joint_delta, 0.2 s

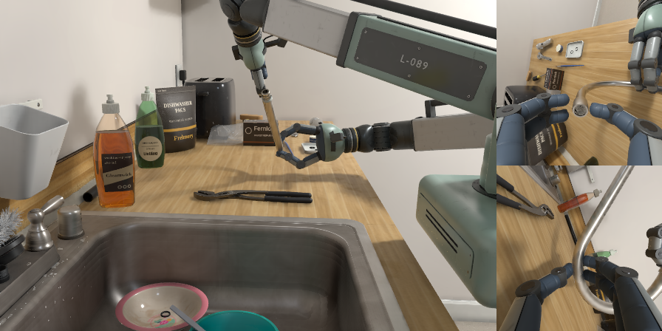R joints -44 77 246 93 -55 -84, 476 524 989, -17 98 -9, 29 13 95, 9, tips 0 -15 144, 12 12 146, -12 11 146. L joints 53 105 155 39 -87 -43, 542 576 1128, 66 -17 -73, -75 -17 -64, 26, tips 0 22 130, 12 -21 131, -12 -21 131. Torso joints 646. Camera -615 523 1227, 97 7 -25, 7 -100 1

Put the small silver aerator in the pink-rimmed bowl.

R500500500501500499491t500531482i500474486m500475487 L500499499498501518482t500490500i500505500m500511500
